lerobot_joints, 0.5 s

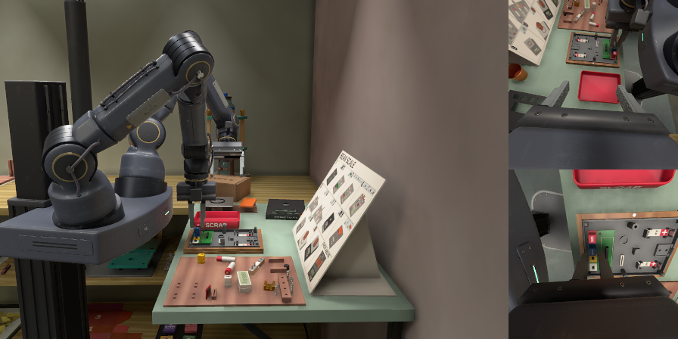R joints -30 59 27 115 -60 44 -1, 262 84 56, 0 -1 -100, 97 26 0, 19. L joints 29 16 -25 118 31 66 -151, 296 317 159, 14 -69 -71, -98 -20 0, 90. Torso joints 570. Base. Camera 616 -1023 443, -16 97 -19, 99 17 1
{"right_j1.pos": -29.5, "right_j2.pos": 59.5, "right_j3.pos": 27.4, "right_j4.pos": 115.3, "right_j5.pos": -60.0, "right_j6.pos": 44.1, "right_j7.pos": -0.6, "right_grip.pos": 17, "left_j1.pos": 28.7, "left_j2.pos": 16.4, "left_j3.pos": -25.1, "left_j4.pos": 117.7, "left_j5.pos": 30.6, "left_j6.pos": 66.3, "left_j7.pos": -151.2, "left_grip.pos": 82, "t1.pos": 569.5, "forward.pos": 0.0, "left.pos": 0.0, "turn_left.pos": 0.0}

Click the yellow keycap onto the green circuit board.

{"right_j1.pos": -8.8, "right_j2.pos": 51.7, "right_j3.pos": 34.6, "right_j4.pos": 124.1, "right_j5.pos": -66.6, "right_j6.pos": 48.0, "right_j7.pos": -50.6, "right_grip.pos": 21, "left_j1.pos": 28.7, "left_j2.pos": 16.4, "left_j3.pos": -25.1, "left_j4.pos": 117.7, "left_j5.pos": 30.6, "left_j6.pos": 66.3, "left_j7.pos": -151.1, "left_grip.pos": 82, "t1.pos": 568.9, "forward.pos": -0.1, "left.pos": -0.1, "turn_left.pos": 0.0}
